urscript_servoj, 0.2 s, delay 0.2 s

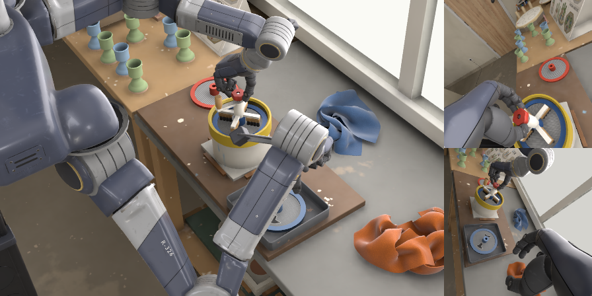R joints 73 54 -53 108 77 -97 -26, 423 -291 300, 0 0 -100, 71 70 0, 39, tips 15 20 124, 24 74 125, 7 74 125, -10 40 66, -21 39 60. L joints -5 85 -99 47 80 -115 161, 524 69 206, 1 1 -100, 34 -94 -1, 24, tips 14 -27 124, 24 -65 125, 6 -66 125, -10 -40 65, -21 -39 59. Torso joints 652. Base. Camera -133 -1003 1253, 35 63 -70, 84 -54 -6
servoj([1.2717, 0.9377, -0.9245, 1.8910, 1.3507, -1.7010, -0.4464]) # right
rq_move(150) # right
set_thumb([0.015, 0.020, 0.124]) # right
set_index([0.024, 0.074, 0.125]) # right
set_middle([0.007, 0.074, 0.125]) # right
set_ring([-0.010, 0.040, 0.066]) # right
set_little([-0.021, 0.039, 0.060]) # right
servoj([-0.0947, 1.4789, -1.7331, 0.8127, 1.4006, -2.0065, 2.8071]) # left
rq_move(191) # left
set_thumb([0.014, -0.027, 0.124]) # left
set_index([0.024, -0.065, 0.125]) # left
set_middle([0.006, -0.066, 0.125]) # left
set_ring([-0.010, -0.040, 0.065]) # left
set_little([-0.021, -0.039, 0.059]) # left
set_torso([0.652])
set_base([0.000, 0.000, 0.0000])

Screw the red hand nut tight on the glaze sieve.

servoj([1.2762, 0.9293, -0.9299, 1.8934, 1.3447, -1.6983, -0.4511]) # right
set_index([0.024, 0.073, 0.125]) # right
set_ring([-0.010, 0.041, 0.066]) # right
servoj([-0.0081, 1.5371, -1.8324, 1.1030, 1.3081, -1.8687, 2.5712]) # left
rq_move(234) # left
set_thumb([0.016, -0.046, 0.119]) # left
set_index([0.023, -0.058, 0.123]) # left
set_middle([0.006, -0.056, 0.121]) # left
set_ring([-0.010, -0.040, 0.061]) # left
set_little([-0.020, -0.040, 0.055]) # left
set_torso([0.655])
set_base([0.000, 0.000, 0.0001])
